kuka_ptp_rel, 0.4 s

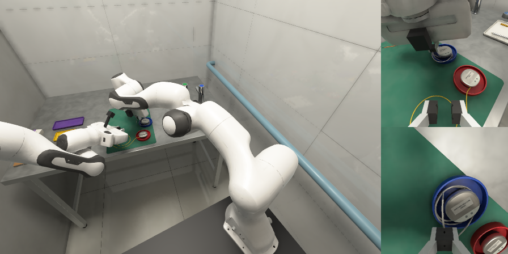R joints 13 72 19 35 -26 84 -95, 794 -120 47, -10 -17 -98, -86 -49 17, 0. L joints -6 51 27 109 -51 -32 -176, 674 0 98, 50 -74 -45, -83 -56 0, 16. Camera -90 -38 719, 66 -33 -67, -45 -89 0

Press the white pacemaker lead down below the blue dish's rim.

R: PTP_REL {A1 1.16, A2 3.28, A3 -0.84, A4 -6.39, A5 1.39, A6 2.92, A7 3.45}
